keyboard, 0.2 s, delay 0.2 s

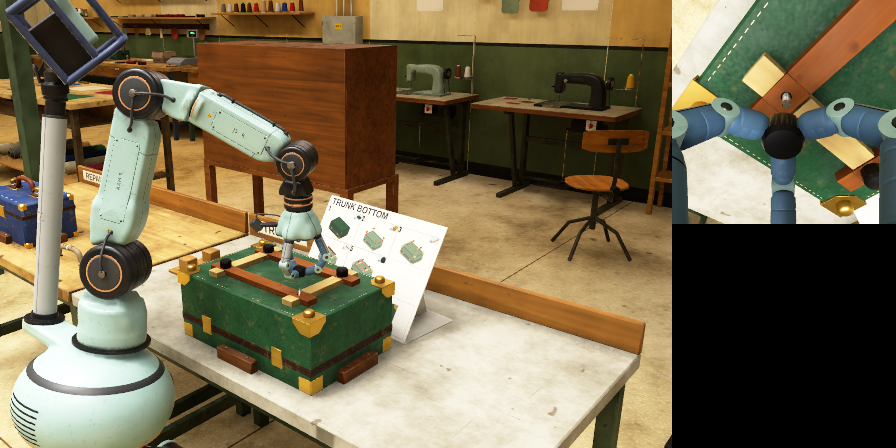R -83 544 1332, -1 100 1, 47 0 88, 22, tips 0 -20 132, 17 9 132, -16 8 132. Base. Camera 774, 0 31 95, 100 1 0

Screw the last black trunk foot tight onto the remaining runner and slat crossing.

> d1 f9 w1 x15
